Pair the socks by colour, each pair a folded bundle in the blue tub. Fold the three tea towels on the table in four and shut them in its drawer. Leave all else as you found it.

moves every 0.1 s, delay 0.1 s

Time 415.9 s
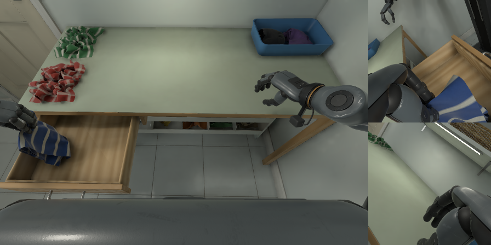C561 R566608336487594532464466587029t517524623i526570625m506570625r485569621e624525239 L370626316500600500400500497000t516464624i524448625m506448625r487452621e373565237 E500560

L516515500
L516515500
L516515500500500501500
L516514500500500503500
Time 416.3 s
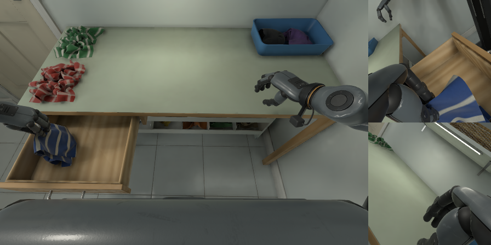C561 R566608336487594532464466587029t517524623i526570625m506570625r485569621e624525239 L377632316499600500400499497000t516464624i524448625m506448625r487452621e374568235 E500560

L516514500500500503500e500499498
L516514500501500503500e500500498
L516514500501500503500
L516514500500500503500
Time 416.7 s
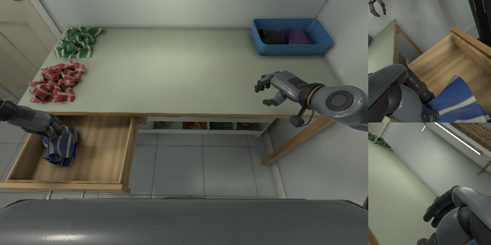C561 R566609336487594532464466587029t517524623i526570625m506570625r485569621e624525239 L383638316495600500400495497000t516464624i524448625m506448625r487452621e374569234 E500560

L517514500500500503500
L517513501500500503500
L512510501500500503500
L507506500
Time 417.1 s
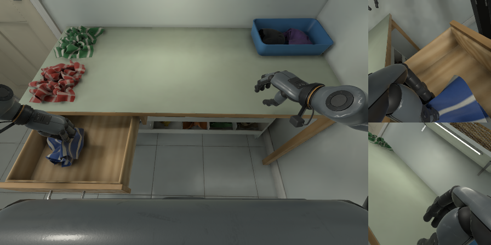C561 R566609336487594532464466587029t517524623i526570625m506570625r485569621e624525239 L390644316490600500400490497000t516464624i524448625m506448625r487452621e375571235 E500560

L503502500
hold
L500500500
hold
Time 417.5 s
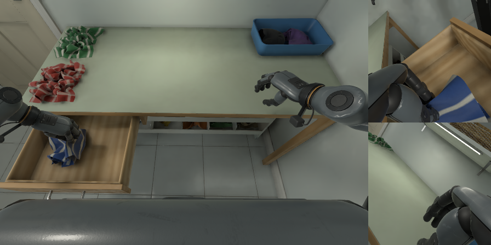C561 R566609336487594532464466587029t517524623i526570625m506570625r485569621e624525239 L391645316490599500401490497000t516464624i524448625m506448625r487452621e375571234 E500560

hold
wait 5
L504500500
L508500500500500501500
L515501500500500502500
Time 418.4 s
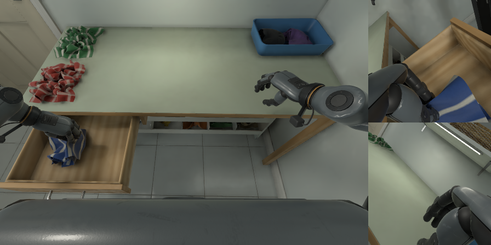C561 R566609336487594532464466587029t517524623i526570625m506570625r485569621e624525239 L394645316489599500401489497000t516464624i524448625m506448625r487452621e375571234 E500560

L520501500500500502500
L523501500500500502500
L524501501500500503500
L524501501500500503500
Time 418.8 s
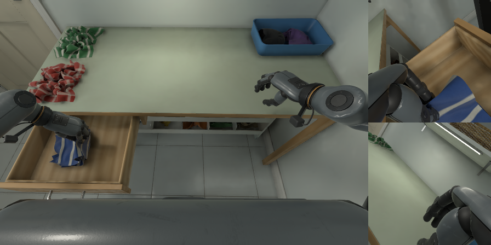C561 R566609336487594532464466587029t517524623i526570625m506570625r485569621e624525239 L402646316485599500401485497000t516464624i524448625m506448625r487452621e375572235 E500560

L523501500500500502500
L524501500500500502500
L524501500500500502500
L523501501500500502500
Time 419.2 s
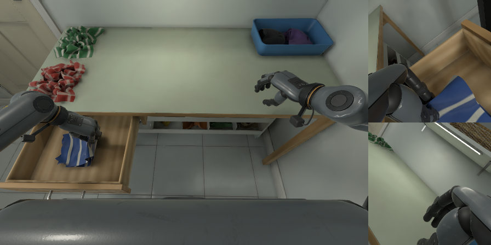C561 R566609336487594532464466587029t517524623i526570625m506570625r485569621e624525239 L412646316482598500402482497000t516464624i524448625m506448625r487452621e375573237 E500560

L522501501500500502500
L517500500
L511500499500500501500
L505500500
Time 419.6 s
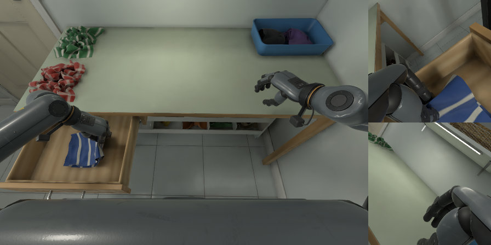C561 R566609336487594532464466587029t517524623i526570625m506570625r485569621e624525239 L420647316480598499402480497000t516464624i524448625m506448625r487452621e376575238 E500560

hold
hold
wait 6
L501503500
L503506500500500499500
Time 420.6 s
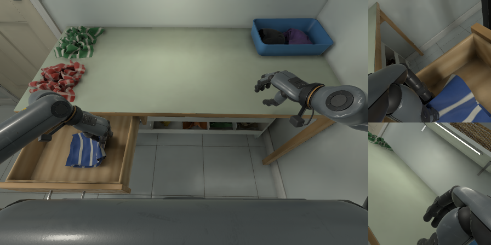C561 R566609336487594532464466587029t517524623i526570625m506570625r485569621e624525239 L420647316480598499402479497000t516464624i524448625m506448625r487452621e376576239 E500560

L505511500500500497500
L507516499501500495500
L507518499501500494500
L506518500500500495500
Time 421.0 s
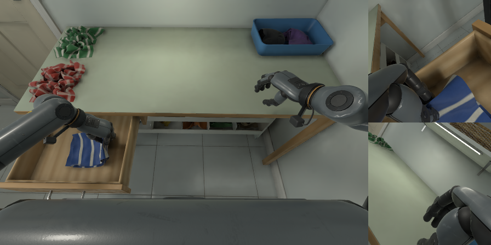C561 R566609336487594532464466587029t517524623i526570625m506570625r485569621e624525239 L423652316485599500401485497000t516464624i524448625m506448625r487452621e378580238 E500560

L505519500500500495500
L504520500500500494500
L503519500501500493500
L502518500501500493500
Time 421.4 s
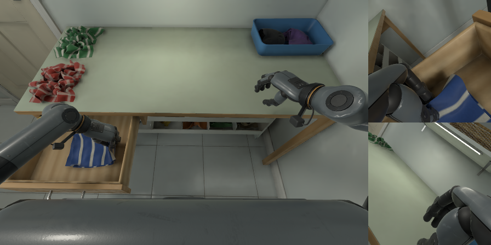C561 R566609336487594532464466587029t517524623i526570625m506570625r485569621e624525239 L425661316494600500400494497000t516464624i524448625m506448625r487452621e381585238 E500560

L501514500500500495500
L501509500
L501504500500500499500
hold
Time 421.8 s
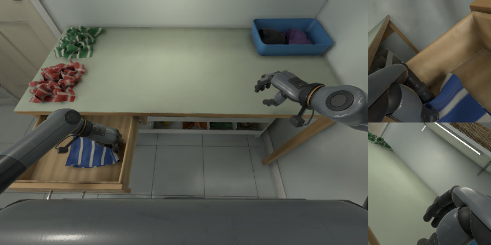C561 R566609336487594532464466587029t517524623i526570625m506570625r485569621e624525239 L426666316500600500400500497000t516464624i524448626m506448625r487452621e383588239 E500560

hold
hold
Lt504473489i499517493m500507496r500498500
Lt502488495i500504498m500498498r499490501
Lt501504499i501489499m500489499r499486500
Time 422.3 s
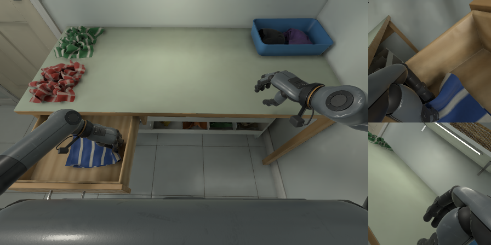C561 R566609336487594532464466587029t517524623i526570625m506570625r485569621e624525239 L426666316500600500400500497001t516464623i524447626m506445624r487446622e382588239 E500560

Lt500511500i501485500r499485500
Lt500514501i502484499m500486501r499491499
Lt500509501i501491500m500492501r499492499
hold
